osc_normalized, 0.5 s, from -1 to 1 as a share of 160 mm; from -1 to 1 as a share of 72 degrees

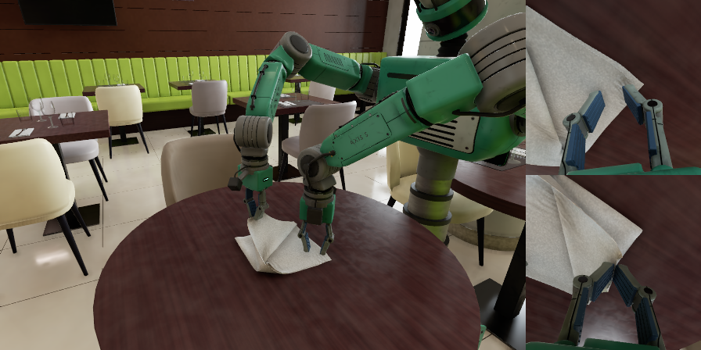R 586 -58 823, 0 0 -100, 34 -94 0, 3. L 491 75 778, -1 0 -100, -73 68 1, 26. Base. Camera 857 576 1219, -39 -84 -38, -91 42 -1

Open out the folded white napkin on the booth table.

[0.000, 0.000, 0.000, 0.000, 0.000, 0.000, 1.00, -0.012, 0.010, -0.104, 0.000, 0.000, 0.000, 0.55, 0.000, 0.000, 0.000]
